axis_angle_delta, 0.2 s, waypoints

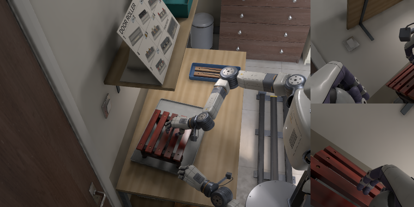R 658 -148 148, 36 -11 -93, 88 -30 38, 32, tips 14 27 123, 24 73 126, 6 73 126, -10 40 66, -21 39 60. L 604 123 224, 58 -47 -67, -52 42 -74, 0, tips 21 -44 81, 18 -48 124, 6 -44 74, -10 -40 66, -22 -38 59. Base. Camera 561 825 1504, 11 -65 -75, -99 -5 -10

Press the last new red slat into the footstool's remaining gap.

right position: 0.3 -0.3 -1.9; rotation: -0.54 0.79 -0.29 0.6; gripper: 4.1; thumb: 0.2 -1.0 0.2; index: 0.0 0.1 0.0; middle: 0.0 0.0 0.0; ring: 0.0 0.0 0.0; little: 0.0 0.0 0.0
left position: 0.4 -0.1 -0.3; rotation: -0.25 0.86 -0.45 0.3; thumb: 0.0 -0.1 0.0; index: 0.0 0.0 0.0; middle: 0.0 0.0 0.0; ring: 0.0 0.0 0.0; little: 0.0 0.0 0.1
base: 0.0 0.1 0.0
